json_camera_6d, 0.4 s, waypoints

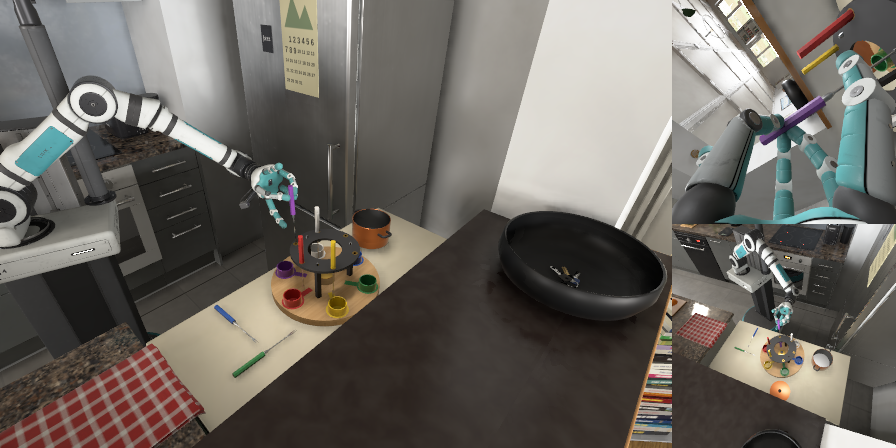R -130 -82 1031, 72 44 -54, 69 -39 60, 9, tips 0 -13 146, 89 -29 145, 7 10 146, -7 10 145, -100 -32 140. Base. Camera 809, 0 -83 -55
{"arm": {"position": [-0.130, -0.082, 1.031], "rotation": [-0.054, 0.806, 0.590, 0.693, -0.395, 0.603], "gripper": 0.009, "thumb": [0.000, -0.013, 0.146], "index": [0.089, -0.029, 0.145], "middle": [0.007, 0.010, 0.146], "ring": [-0.007, 0.010, 0.145], "little": [-0.100, -0.032, 0.140]}, "base": [0.000, 0.000, 0.000]}

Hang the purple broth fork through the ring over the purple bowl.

{"arm": {"position": [-0.126, -0.048, 1.046], "rotation": [-0.078, 0.788, 0.611, 0.693, -0.397, 0.602], "gripper": 0.000, "thumb": [0.000, 0.010, 0.130], "index": [0.090, -0.029, 0.144], "middle": [0.001, -0.010, 0.133], "ring": [-0.002, -0.008, 0.133], "little": [-0.100, -0.032, 0.140]}, "base": [0.000, 0.000, 0.000]}
